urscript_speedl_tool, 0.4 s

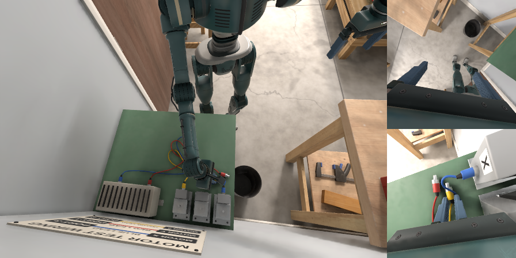R 7 821 107, 34 94 -7, -20 0 -98, 15. L 453 467 456, 0 100 0, -97 0 -22, 110. Base. Camera 838, -9 91 39, 99 10 0

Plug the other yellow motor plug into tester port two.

speedl(in_tool([-0.022, -0.007, -0.009, -0.03, 0.00, 0.08]), a=5) # right
rq_move(255) # right
speedl(in_tool([0.000, 0.000, 0.000, 0.00, 0.00, 0.00]), a=5) # left
rq_move(0) # left
set_base([0.000, 0.000, 0.000])
